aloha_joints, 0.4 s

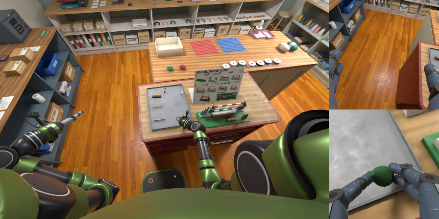R joints 7 -15 97 48 -48 62, 512 -229 79, 62 -18 -76, -28 -96 0, 22, tips 0 -22 145, 12 15 146, -12 20 146. L joints 56 -1 145 75 -112 76, 420 400 458, 80 14 -58, 17 -98 0, 126, tips 0 75 145, 12 -74 147, -12 -74 147. Torso joints 823. Base. Camera 99 -10 954, 51 -8 -86, -16 -99 0
[0.978, -0.015, 2.539, 1.317, -1.954, 1.322, 1.00, 0.000, 0.075, 0.145, 0.012, -0.074, 0.147, -0.012, -0.074, 0.147, 0.128, -0.258, 1.695, 0.836, -0.845, 1.081, 0.18, 0.000, -0.022, 0.145, 0.012, 0.015, 0.146, -0.012, 0.020, 0.146, 0.823, 0.000, 0.000, 0.000]

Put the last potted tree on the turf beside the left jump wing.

[0.977, -0.015, 2.539, 1.316, -1.954, 1.322, 1.00, 0.000, 0.075, 0.145, 0.012, -0.074, 0.147, -0.012, -0.074, 0.147, 0.487, -0.236, 1.717, 0.966, -1.217, 0.850, 0.06, 0.000, -0.014, 0.142, 0.012, 0.009, 0.144, -0.012, 0.011, 0.144, 0.823, 0.000, 0.000, 0.000]
